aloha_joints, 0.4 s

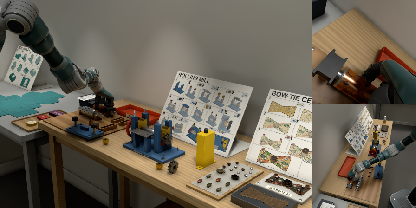R joints 34 17 -20 54 2 -61 49, 650 -272 19, -9 7 -99, 80 -59 -12, 49, tips 15 15 125, 24 78 126, 6 78 126, -10 41 63, -22 39 57. Torso joints 893. Base. Camera -1206 -813 648, 95 13 -29, 14 -99 0
[0.589, 0.294, -0.357, 0.936, 0.042, -1.072, 0.862, 0.51, 0.015, 0.015, 0.125, 0.024, 0.078, 0.126, 0.006, 0.078, 0.126, -0.010, 0.041, 0.063, -0.022, 0.039, 0.057, 0.893, 0.000, 0.000, 0.000]

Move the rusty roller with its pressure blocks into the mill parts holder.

[0.579, 0.312, -0.346, 1.025, 0.055, -1.146, 0.850, 0.50, 0.015, 0.015, 0.125, 0.024, 0.078, 0.126, 0.006, 0.078, 0.126, -0.010, 0.041, 0.067, -0.022, 0.040, 0.059, 0.893, 0.000, 0.000, 0.000]
